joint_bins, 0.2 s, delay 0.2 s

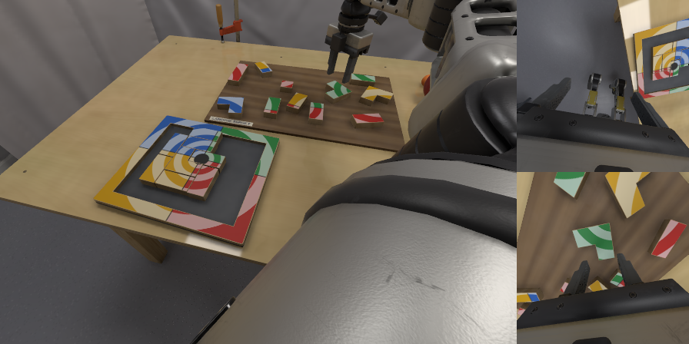R joints 100 76 -110 46 97 -84 -108, 370 -677 852, -2 -2 -100, -98 22 1, 51. L joints 127 33 -99 100 -57 96 -113, 388 112 1068, 0 0 -100, 0 -100 0, 110. Torso joints 325. Base. Head -46 52. Camera 93 -54 1192, 43 -45 -78, -72 -70 0

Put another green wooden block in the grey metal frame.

128 128 128 128 128 128 128 118 128 128 128 128 128 128 128 255 128 128 128 128 128 128
